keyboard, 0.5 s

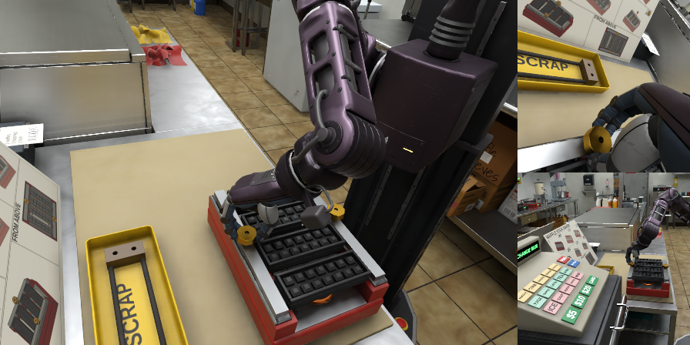R 25 371 349, 1 100 1, -93 0 36, 20, tips 8 24 104, 20 57 105, 5 57 105, -8 34 50, -18 33 45. Base. Camera 484, 7 60 80, 99 -11 0

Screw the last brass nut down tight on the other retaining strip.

> w1 q3 x14 thumb -8 -18 6 index 1 8 2 middle 0 8 3
